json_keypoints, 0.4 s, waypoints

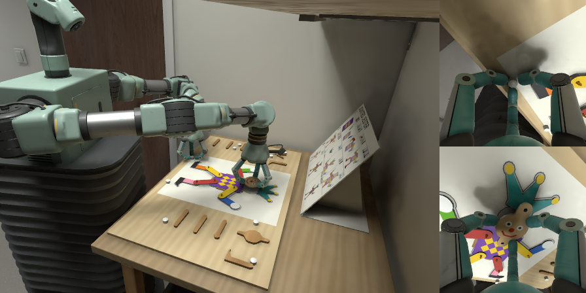R 606 59 35, -1 -6 -100, -28 -96 6, 50, tips 0 -35 136, 28 16 134, -28 16 134. L 365 238 13, 0 0 -100, 96 -27 0, 20, tips 0 18 133, 15 -9 132, -15 -9 132. Base. Camera 547 -733 547, -7 90 -44, 100 9 4
{"right": {"points": [607.4, 66.2, 154.9, 616.1, 92.7, 33.0, 596.0, 25.3, 37.3], "thumb": [0.0, -35.1, 136.5], "index": [27.7, 15.9, 134.2], "middle": [-28.2, 16.4, 134.4]}, "left": {"points": [364.5, 237.9, 133.2, 384.1, 232.1, 13.3, 345.5, 242.9, 13.2], "thumb": [0.0, 18.4, 132.7], "index": [15.4, -9.1, 132.3], "middle": [-15.4, -9.1, 132.1]}, "base": [0.0, 0.0, 0.000]}

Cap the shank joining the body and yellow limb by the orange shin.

{"right": {"points": [607.5, 66.8, 149.9, 613.5, 85.0, 28.2, 597.7, 31.8, 32.2], "thumb": [0.0, -30.2, 135.0], "index": [25.7, 12.3, 132.6], "middle": [-26.0, 12.6, 132.8]}, "left": {"points": [364.4, 238.1, 133.2, 384.1, 232.2, 13.3, 345.2, 243.1, 13.2], "thumb": [0.0, 18.5, 132.8], "index": [15.6, -9.3, 132.4], "middle": [-15.6, -9.3, 132.3]}, "base": [0.0, 0.1, 0.000]}
